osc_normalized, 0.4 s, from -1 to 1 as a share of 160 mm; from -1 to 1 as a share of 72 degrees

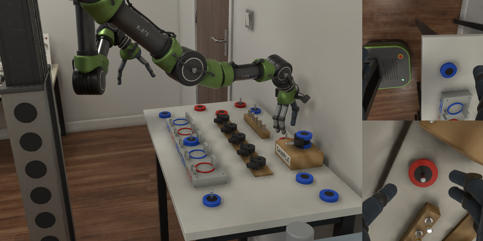R 737 -32 911, 3 -5 -100, -82 -57 1, 66, tips 0 -42 146, 12 41 147, -12 41 147. L 251 450 993, 14 -1 -99, 99 -9 14, 126, tips 0 75 145, 12 -74 147, -12 -74 147. Base. Camera 108 -1292 1510, 18 91 -39, 98 -20 -3

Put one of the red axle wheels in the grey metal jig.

[0.005, -0.001, -0.081, 0.002, -0.004, 0.000, -0.05, 0.000, 0.000, 0.000, 0.000, 0.000, 0.000, 0.000, 0.000, 0.000, -0.002, 0.001, 0.000, 0.000, 0.000, 0.000, -1.00, 0.000, 0.000, 0.000, 0.000, 0.000, 0.000, 0.000, 0.000, 0.000, 0.000, 0.000, 0.000]
